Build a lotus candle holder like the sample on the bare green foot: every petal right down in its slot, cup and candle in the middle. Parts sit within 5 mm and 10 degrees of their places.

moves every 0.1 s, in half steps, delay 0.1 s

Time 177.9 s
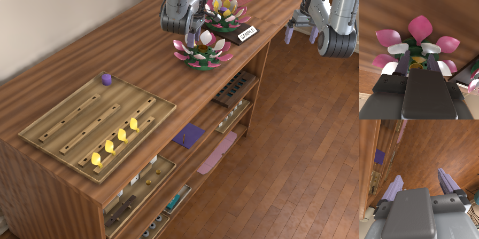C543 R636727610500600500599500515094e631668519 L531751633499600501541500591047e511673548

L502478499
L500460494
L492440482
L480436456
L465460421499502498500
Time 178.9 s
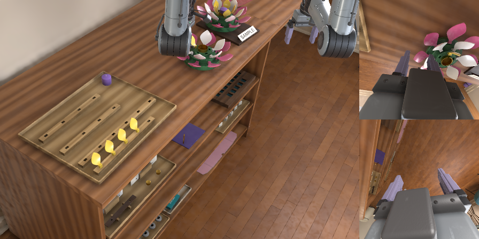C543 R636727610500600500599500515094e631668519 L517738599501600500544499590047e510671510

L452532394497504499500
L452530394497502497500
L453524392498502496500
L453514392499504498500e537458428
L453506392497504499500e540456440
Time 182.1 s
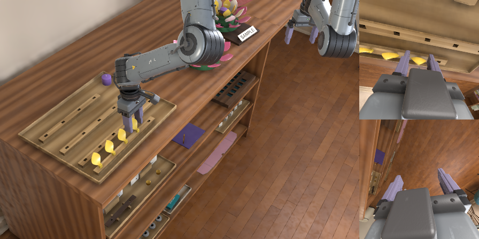C543 R636727610500600500599500515094e631668519 L478760511507600495552501585047e525648472

hold
L500500500
hold
hold
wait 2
L501486502
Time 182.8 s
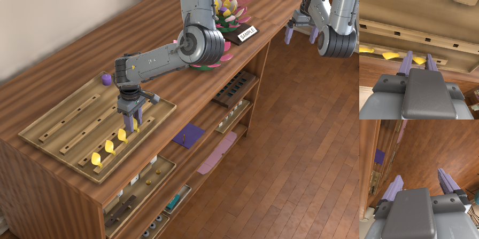C543 R636727610500600500599500515094e631668519 L478760510507600495552501585036e525648472

L501466502
L511446521500506500500
L524432546502512499500
L539436573503518501500
L547452593501524502500
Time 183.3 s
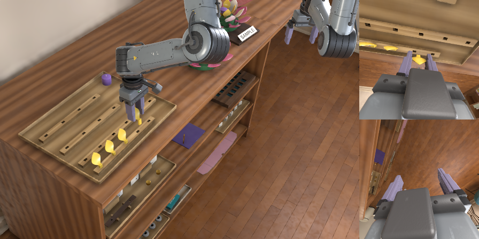C543 R636727610500600500599500515094e631668519 L482747518506600495557501582036e530645471

L555468605501526502500
L554476610503526503500
L556482609503528503500
L556484609503528501500
L554488610504528500500
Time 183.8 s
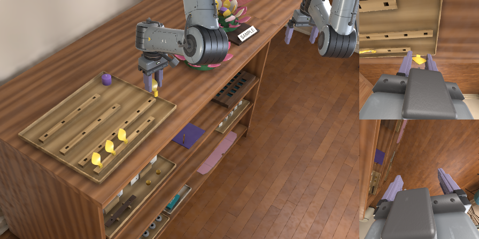C543 R636727609500600500599500515094e631668519 L496739547502600496576501565036e523651475

L556490609505528502500
L556492609503528503500
L556494609504526500500
L558496612504526498500
L559498610504528500500
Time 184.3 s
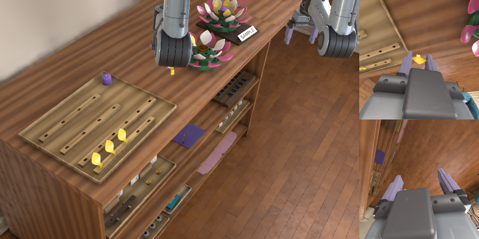C543 R636727610500600500599500515094e631668519 L512737577500600499590500543036e507665494

L557498611504528500500
L554498610503528501500
L559498610504528498500
L556500609504528500500
L556502609504528500500
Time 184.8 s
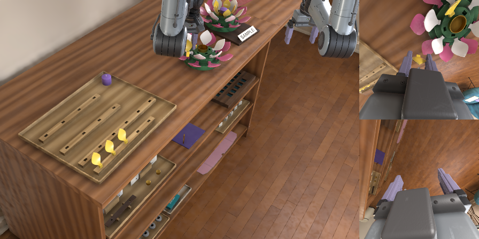C543 R636727610500600500599500515094e631668519 L527737608499600502599500517036e506674524

L556506609504526500500
L552510600504524498500
L547516587504522498500e505486602
L537524567504518498500
L524530548504512498500
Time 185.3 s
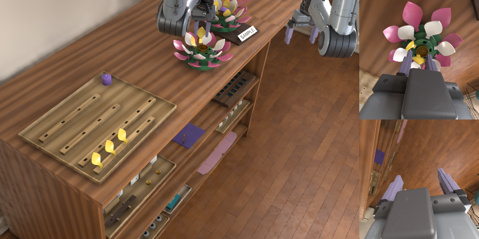C543 R636727610500600500599500515094e631668519 L541740635500600506600501494036e508672553

L514532524502506499500
L505526507
L500516500
L499506498
hold
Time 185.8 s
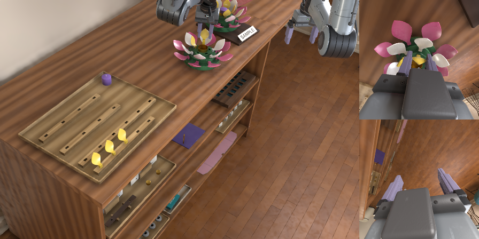C543 R636727610500600500599500515094e631668519 L543746640500600507599500490036e507670558

hold
L499504498
L498508496
L499508498
L500508500499500498500
